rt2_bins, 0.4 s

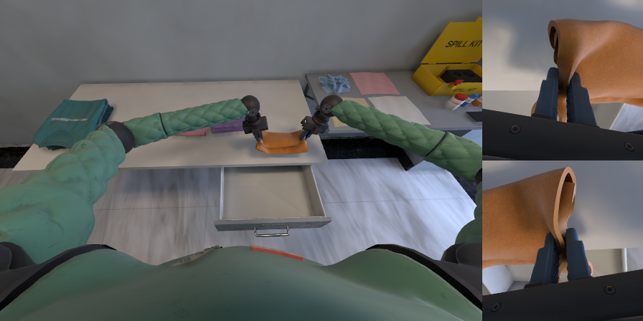R 719 -318 903, 1 27 -96, 1 -96 -27, 10. L 717 -96 904, 1 -28 -96, 1 -96 28, 11. Base. Head 0 56. Camera 136 -4 1579, 55 0 -83, 0 -100 0

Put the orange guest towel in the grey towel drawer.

0 80 143 122 128 128 128 243 79 144 122 129 128 130 243 128 128 128 128 128
